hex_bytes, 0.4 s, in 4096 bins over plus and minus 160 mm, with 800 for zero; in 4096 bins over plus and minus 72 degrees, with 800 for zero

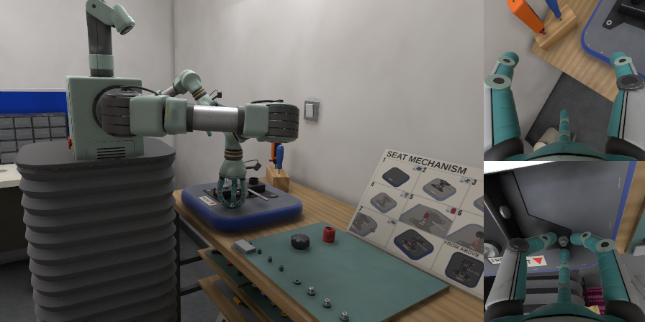R -20 407 1078, 0 100 0, -10 0 -100, 25, tips 0 -23 146, 17 10 146, -17 10 147. L -84 213 1503, 59 81 -3, -4 -1 -100, 142, tips 0 82 147, 71 -41 147, -71 -41 147. Base. Camera 479, 1 24 97, 100 -3 0

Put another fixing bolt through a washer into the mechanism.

90BA4B66D84B82E797FFF8008867C676F7AC7B08907AA7AD800800800800800800000800800800800800800800800800800800800
